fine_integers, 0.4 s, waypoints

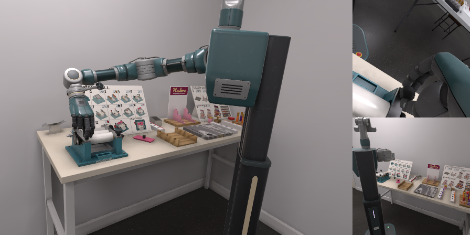R 542 16 925, -1 -3 -100, -73 69 -2, 17, tips 15 29 125, 24 61 126, 6 62 125, -10 43 56, -22 42 51. Base. Camera 128 768 1213, 9 -97 -24, -99 -12 9
54232,1626,92492,12357,-28688,416,1740,1463,2918,12471,2401,6112,12617,576,6203,12472,-1001,4285,5586,-2184,4155,5121,0,0,0

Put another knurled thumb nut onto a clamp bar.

54191,1725,92232,3638,-31107,563,228,1656,4741,11944,2193,5017,12265,570,5666,12281,-993,4245,5584,-2119,4077,5196,4,10,3
